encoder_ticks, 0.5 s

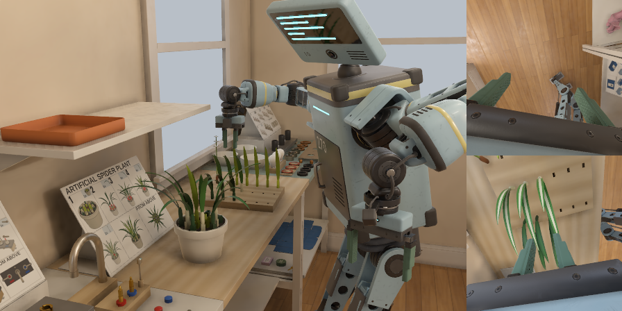R joints 113 90 -98 112 -87 92 137, 346 -493 261, 1 3 -100, -91 42 0, 31. L joints 56 133 -73 136 97 -57 45, 137 524 227, -1 2 -100, 63 -78 -2, 110. Torso joints 504. Base. Camera 517 1375 686, -9 -97 -24, -99 10 -2
3333,3069,930,3317,1055,3098,3603,31,2683,3561,1220,3600,3156,1395,2562,110,504,0,0,2048

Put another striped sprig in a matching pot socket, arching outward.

3297,3104,949,3160,1038,3089,3447,31,2683,3561,1220,3600,3156,1395,2563,110,504,0,0,2048
